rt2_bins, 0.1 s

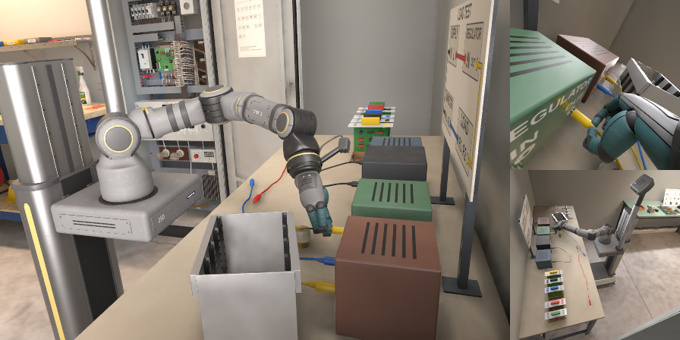R 602 -162 42, 31 2 -95, 5 -100 0, 0, tips 15 32 90, 16 45 92, 6 37 58. Base. Camera 698 -790 372, -32 90 -31, 95 32 -7

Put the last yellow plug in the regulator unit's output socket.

0 130 128 128 128 128 128 255 128 128 128 128 128 128 128 128 128 128 128 128
